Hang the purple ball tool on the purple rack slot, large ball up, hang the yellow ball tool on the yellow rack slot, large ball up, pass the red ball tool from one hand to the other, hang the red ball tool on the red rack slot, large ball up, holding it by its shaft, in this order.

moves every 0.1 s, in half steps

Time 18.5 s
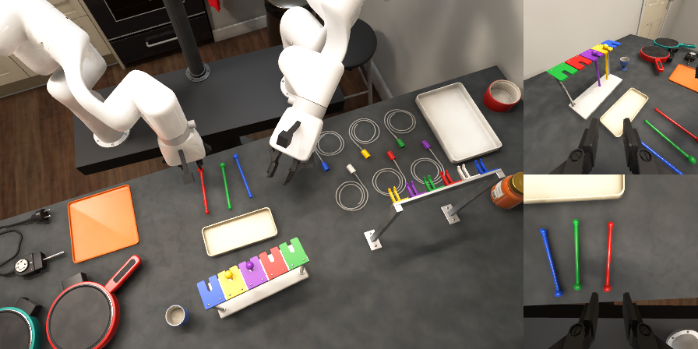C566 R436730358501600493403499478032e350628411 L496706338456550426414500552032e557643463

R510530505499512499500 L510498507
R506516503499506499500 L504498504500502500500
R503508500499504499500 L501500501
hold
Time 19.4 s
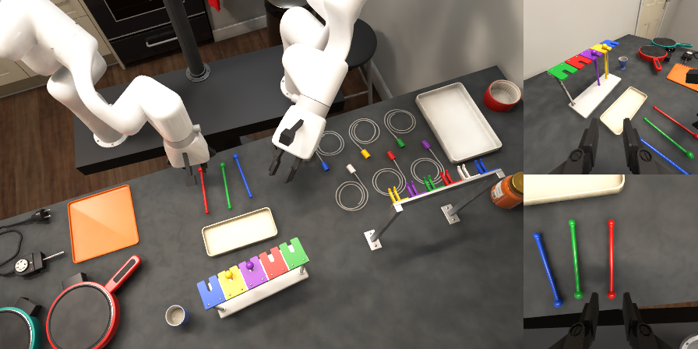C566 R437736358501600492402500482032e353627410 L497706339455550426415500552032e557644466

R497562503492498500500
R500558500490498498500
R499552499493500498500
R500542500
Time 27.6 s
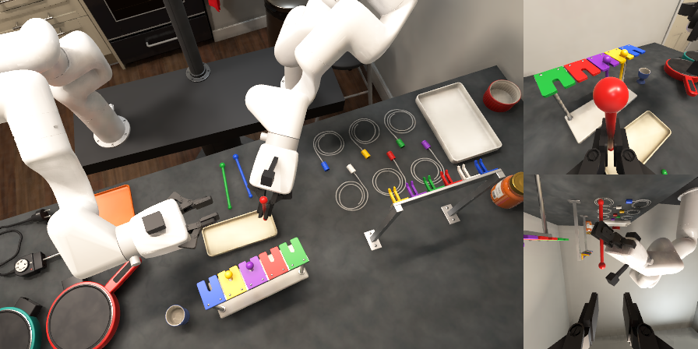C566 R457687311592509539461500592032e372637379 L486714316475547415404496526006e548642420

R462486483 L497522470503458497500
R483494494 L497520470500458497500
R494498497 L495522469502458496500
L497524470503458497500
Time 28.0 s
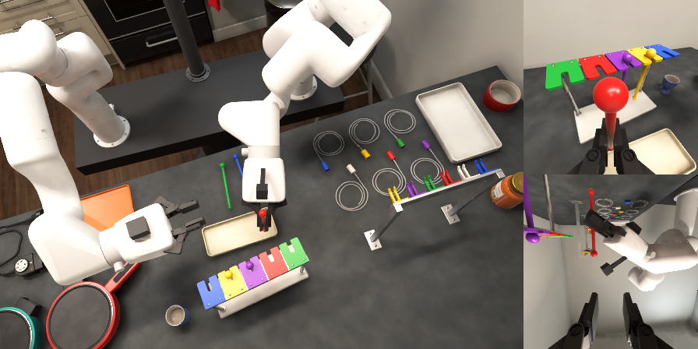C566 R452686309592509539461500592032e371637378 L486719310499548412400497499006e532644406

L495524472503458497500
L495526472503460497500e440556427
L495526472503460497500
L498524474503464497500
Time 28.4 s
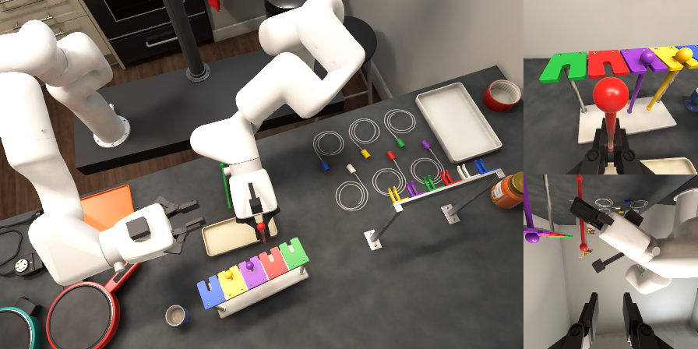C566 R452686309591509539460500592032e371637378 L485723304523549416404499473006e520653393

L498518477503472497500
L502512479501484499500
L505506482500492500500
L506502489
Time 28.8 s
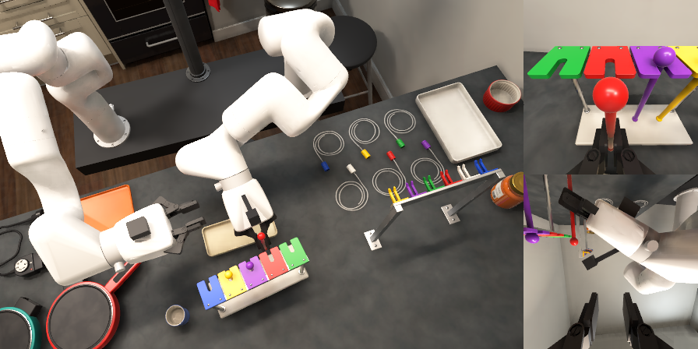C566 R452686309591509539460500592032e371637378 L485726300535550421408500460006e513660387

L502500493
hold
hold
hold
L506500489
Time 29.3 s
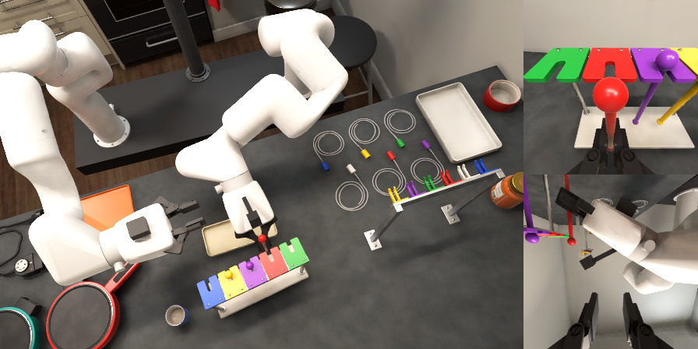C566 R452686309591509539460500592032e371637378 L486726299535550421408500460006e513660387

L511500476499500499500
L515502472
L508502479
L508498482
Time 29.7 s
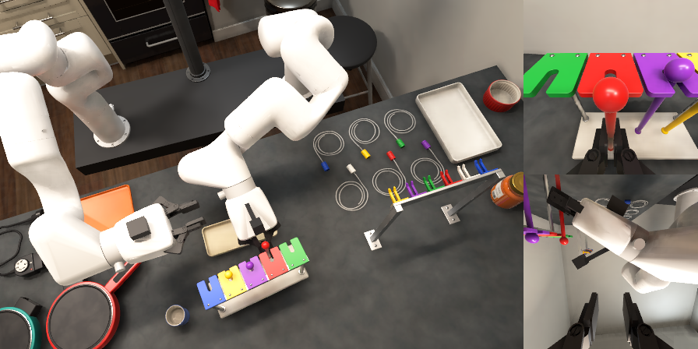C566 R452686309591509539460500592032e371637378 L488726295535549420409500460006e513661386

L509498480
L509502480
L509502480
L506506483
